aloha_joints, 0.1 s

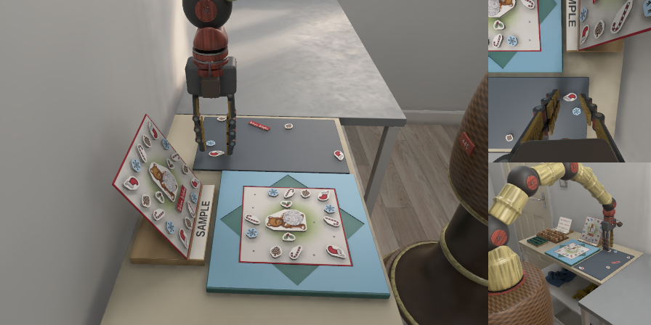R joints -6 49 24 59 1 49 -89, 763 85 46, -1 1 -100, 100 9 -1, 45. Torso joints 250. Camera 655 709 495, 6 -78 -63, -100 -8 0
[-0.109, 0.847, 0.411, 1.027, 0.015, 0.856, -1.557, 0.34, 0.250]

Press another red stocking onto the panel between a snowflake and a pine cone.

[-0.109, 0.859, 0.410, 1.019, 0.014, 0.853, -1.565, 0.34, 0.250]
